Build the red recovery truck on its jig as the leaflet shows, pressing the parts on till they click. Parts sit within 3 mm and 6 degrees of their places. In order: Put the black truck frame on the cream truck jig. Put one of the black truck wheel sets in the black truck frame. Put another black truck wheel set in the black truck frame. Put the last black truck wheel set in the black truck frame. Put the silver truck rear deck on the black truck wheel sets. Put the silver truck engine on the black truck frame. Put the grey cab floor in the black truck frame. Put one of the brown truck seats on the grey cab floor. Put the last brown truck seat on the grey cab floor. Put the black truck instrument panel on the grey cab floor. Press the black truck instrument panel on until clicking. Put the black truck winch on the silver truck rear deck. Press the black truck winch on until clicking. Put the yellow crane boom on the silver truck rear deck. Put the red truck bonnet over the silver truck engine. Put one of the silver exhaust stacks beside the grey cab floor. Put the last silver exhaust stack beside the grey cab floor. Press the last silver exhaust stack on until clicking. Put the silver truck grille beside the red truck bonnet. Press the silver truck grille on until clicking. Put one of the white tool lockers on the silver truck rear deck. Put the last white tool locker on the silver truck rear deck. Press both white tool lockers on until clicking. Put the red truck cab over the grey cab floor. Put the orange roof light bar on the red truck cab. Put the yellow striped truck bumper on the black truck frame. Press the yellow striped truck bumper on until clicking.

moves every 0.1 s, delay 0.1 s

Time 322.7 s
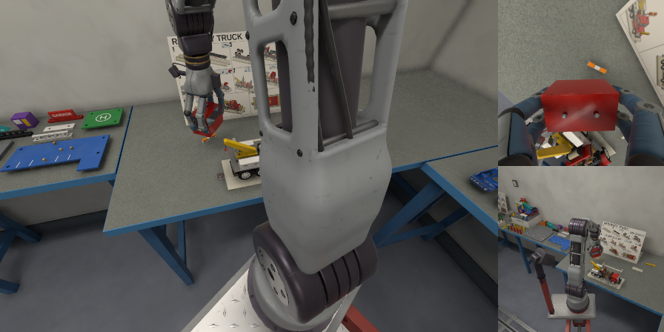C548 R469591372500600500532500595079t518452647i518547647m482547646r482452646e502477303

R561484482499478499500
R561484482500479499500
R561483482500480499500
R560483482500481499500
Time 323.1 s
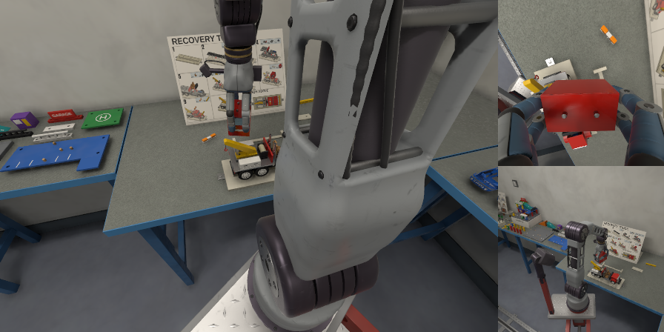C548 R494585365500600500503500600079t518452647i518547647m482547646r482452646e513473289

R558484483499483499500
R553487484499485499500
R543497488500489499500
R531508491500493499500
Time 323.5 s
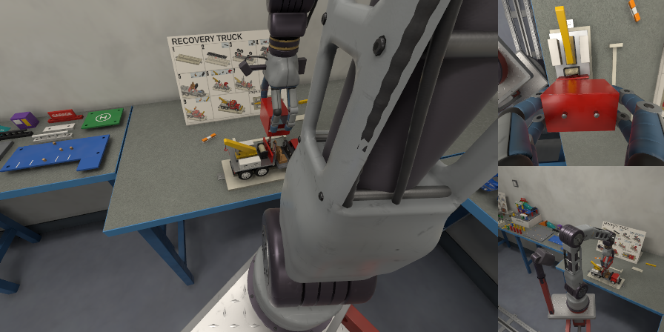C548 R516579358499600500479500598079t518452647i518547647m482547646r482452646e517472276

R517516495
R506516498
R501510500
R500503501
